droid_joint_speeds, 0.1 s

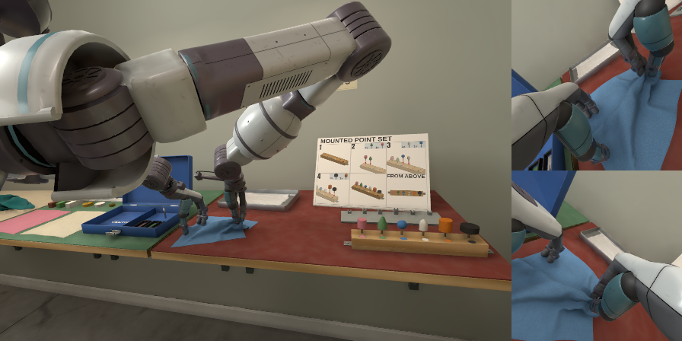R joints -35 120 29 133 32 -53 99, 580 -281 51, 0 0 -100, 100 -6 0, 0, tips 21 42 153, 28 60 154, 6 58 153. L joints 98 26 -97 118 35 -76 80, 593 -111 24, -1 0 -100, -94 35 1, 72, tips 21 -11 154, 30 -104 155, 5 -104 154. Torso joints 476. Base. Camera -324 -478 412, 97 12 -21, 11 -99 -9

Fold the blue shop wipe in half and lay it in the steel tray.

[-0.01, 0.01, 0.00, -0.02, 0.01, 0.01, 0.00, 1.00, 0.000, 0.000, 0.000, 0.000, 0.000, 0.000, 0.000, 0.000, 0.000, -0.02, -0.01, -0.01, -0.02, -0.01, 0.01, 0.00, 0.39, 0.000, 0.000, 0.000, 0.000, 0.000, 0.000, 0.000, 0.000, 0.000, 0.001, 0.000, 0.000, 0.00]
